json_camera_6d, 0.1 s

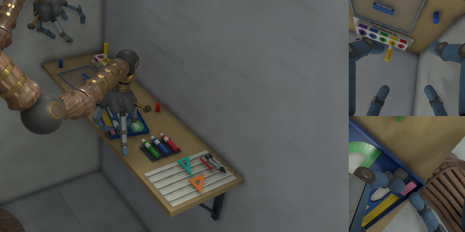R -222 52 1617, -24 82 52, -90 2 -44, 17, tips 0 -18 163, 142 0 161, 0 18 163, -146 0 158. L -435 -358 1817, 34 47 82, -90 42 13, 115, tips 0 67 179, 67 0 179, 0 -67 179, -67 0 179. Camera 1770, 11 -81 -57
{"right": {"position": [-0.222, 0.052, 1.617], "rotation": [0.371, 0.571, -0.732, -0.898, 0.018, -0.440], "gripper": 0.017, "thumb": [0.000, -0.018, 0.163], "index": [0.142, 0.000, 0.161], "middle": [0.000, 0.018, 0.163], "ring": [-0.146, 0.000, 0.158]}, "left": {"position": [-0.435, -0.358, 1.817], "rotation": [0.278, 0.781, -0.560, -0.899, 0.417, 0.135], "gripper": 0.115, "thumb": [0.000, 0.067, 0.179], "index": [0.067, 0.000, 0.179], "middle": [0.000, -0.067, 0.179], "ring": [-0.067, 0.000, 0.179]}}

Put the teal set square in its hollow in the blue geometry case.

{"right": {"position": [-0.211, 0.048, 1.608], "rotation": [0.359, 0.566, -0.742, -0.904, 0.014, -0.428], "gripper": 0.017, "thumb": [0.000, -0.018, 0.163], "index": [0.147, 0.000, 0.157], "middle": [0.000, 0.017, 0.163], "ring": [-0.145, 0.000, 0.158]}, "left": {"position": [-0.435, -0.358, 1.818], "rotation": [0.277, 0.781, -0.560, -0.899, 0.416, 0.135], "gripper": 0.115, "thumb": [0.000, 0.067, 0.179], "index": [0.067, 0.000, 0.179], "middle": [0.000, -0.067, 0.179], "ring": [-0.067, 0.000, 0.179]}}
